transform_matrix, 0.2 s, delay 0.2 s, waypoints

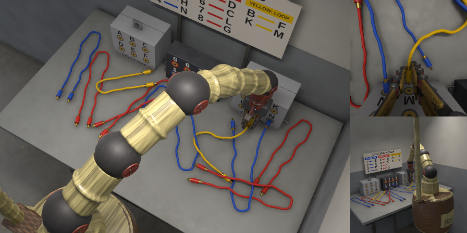R 707 -272 62, 0 1 -100, -2 100 1, 15. Base. Camera -112 -385 1450, 44 23 -87, 50 -86 2
matrix: -1.000 -0.016 0.003 0.707 -0.016 1.000 0.006 -0.272 -0.003 0.006 -1.000 0.062; gripper: 0.015
base: 0.000 0.000 0.000

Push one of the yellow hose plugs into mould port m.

matrix: -1.000 -0.019 0.002 0.708 -0.019 1.000 0.006 -0.271 -0.002 0.006 -1.000 0.061; gripper: 0.000
